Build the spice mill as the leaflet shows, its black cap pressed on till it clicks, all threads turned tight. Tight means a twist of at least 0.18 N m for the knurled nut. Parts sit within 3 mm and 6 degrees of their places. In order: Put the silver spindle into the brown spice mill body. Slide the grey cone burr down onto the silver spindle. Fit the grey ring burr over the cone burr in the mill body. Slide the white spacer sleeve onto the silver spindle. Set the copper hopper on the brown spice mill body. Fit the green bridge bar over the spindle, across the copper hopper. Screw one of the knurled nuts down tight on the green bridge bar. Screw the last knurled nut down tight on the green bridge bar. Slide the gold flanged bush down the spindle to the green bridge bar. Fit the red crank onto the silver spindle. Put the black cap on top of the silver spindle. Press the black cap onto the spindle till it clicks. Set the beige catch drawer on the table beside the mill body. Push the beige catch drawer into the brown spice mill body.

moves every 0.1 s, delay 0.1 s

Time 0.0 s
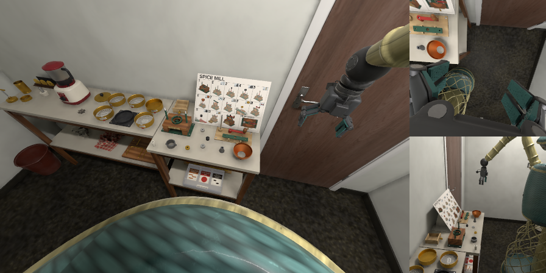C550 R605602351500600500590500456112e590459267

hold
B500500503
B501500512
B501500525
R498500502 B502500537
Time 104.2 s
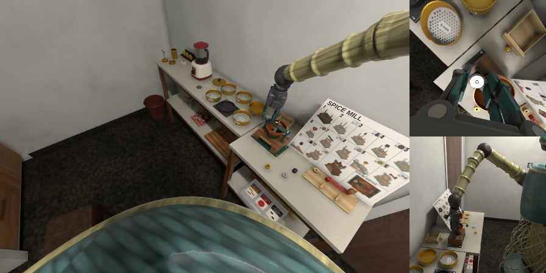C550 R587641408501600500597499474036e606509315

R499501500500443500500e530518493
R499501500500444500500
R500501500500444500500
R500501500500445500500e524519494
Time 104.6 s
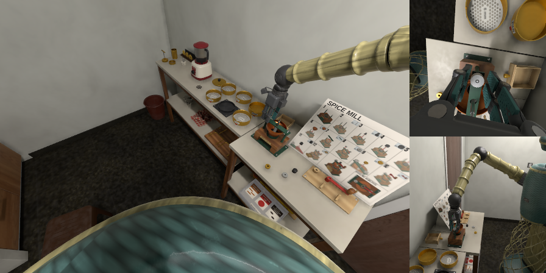C550 R587641408501600501582499557036e619516312

R499499500501446500500
R500500500501446500500
R500502501500447500500e518520496
R500502500500448500500
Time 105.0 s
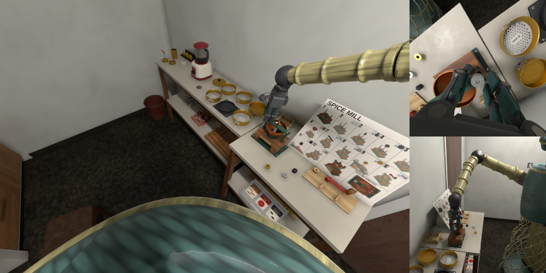C549 R587641408500600501515499599036e628524310

R500501500500448500500e514518497
R500501500500448500500
R500501501501448500500e512517497
R500501500501448500500
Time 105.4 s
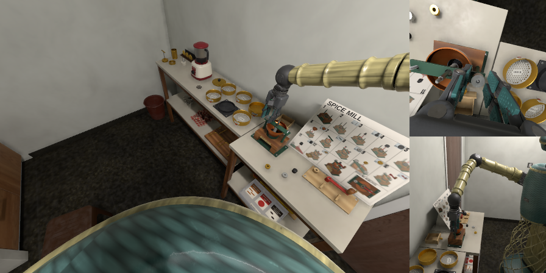C550 R587641408499600500440499580036e634532308

R500501500500454500477e509515498
R499501500500474500500
hold
R500501500
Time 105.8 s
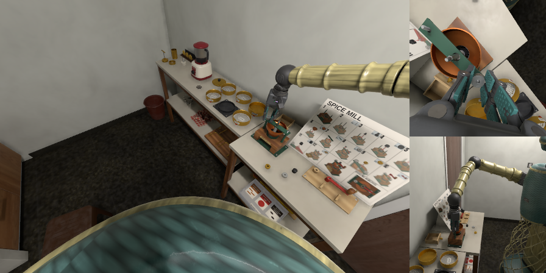C550 R587641408499600500408499539023e637538307

R500501500500500500500
hold
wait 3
R500501500500522500500
R500501500500544500500e493488501
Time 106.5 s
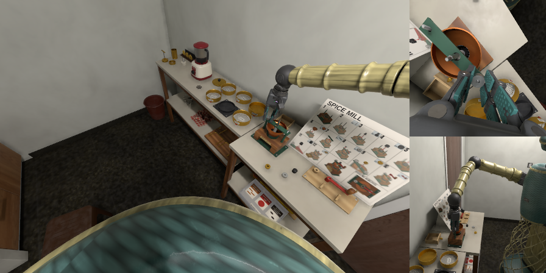C550 R587641408499600500409499542023e637537307

R500501500500552500500
R500501500500552500500
R500501500500552500500e479472505
R500501500501553500500
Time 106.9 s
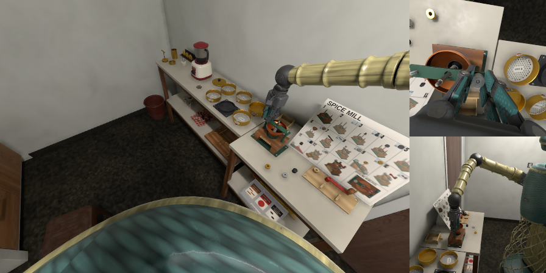C549 R587641408500600501464499593023e633531309

R500501500501555501500
R501501500501555501500
R501501500501548501500
R501501501501535501500e490491501
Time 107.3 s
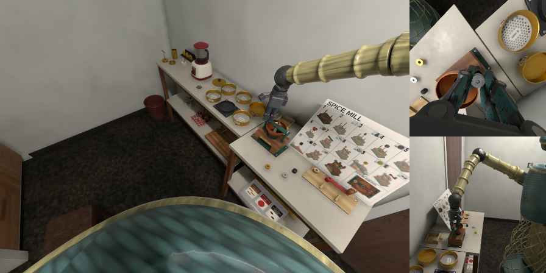C550 R587642408501600500542499591023e622520311

R501501501501524501500
R501501500502520501500
R501501500502519501500
R501501500502519501500
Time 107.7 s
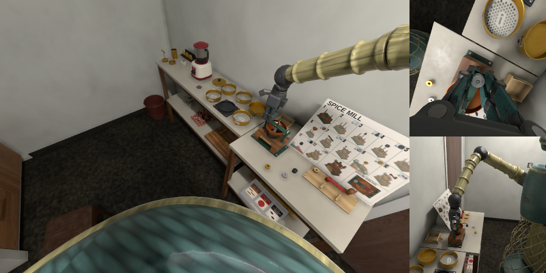C550 R587641408501600500572499569023e618516312

R501501500501524500500
R501501500501540500500e483488503
R501501500501546500500
R501501500501535500500
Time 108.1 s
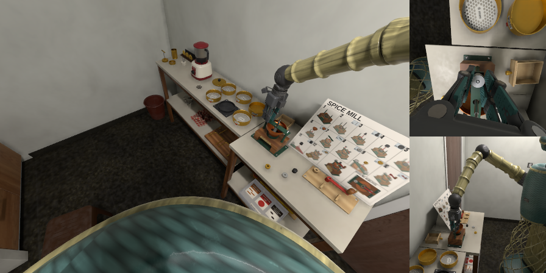C550 R587641408501600500596499528023e612512313

R502501500501524500500
R502501500501520500500
R502501500501519500500
R502501500501519500500
